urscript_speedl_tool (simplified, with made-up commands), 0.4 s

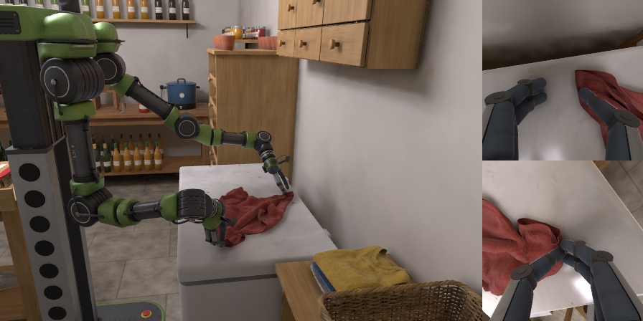R -60 605 976, 16 94 30, -45 34 -83, 0, tips 0 -5 146, 12 5 147, -12 6 147. L 196 608 1398, 48 86 -18, -15 -12 -98, 46, tips 0 33 146, 12 -32 147, -12 -30 146. Base. Camera 1484, 0 32 95, 100 -1 0

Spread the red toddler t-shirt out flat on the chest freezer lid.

right: speedl(in_tool([0.000, 0.000, 0.000, 0.00, 0.00, 0.00]), a=5)
right: rq_move(255)
right: set_thumb([0.000, 0.000, 0.000])
right: set_index([0.000, 0.000, 0.000])
right: set_middle([0.000, 0.000, 0.000])
left: speedl(in_tool([0.005, -0.006, -0.020, 0.06, 0.01, -0.01]), a=5)
left: rq_move(160)
left: set_thumb([0.000, 0.000, 0.000])
left: set_index([0.000, 0.000, 0.000])
left: set_middle([0.000, 0.000, 0.000])
set_base([0.000, 0.000, 0.000])
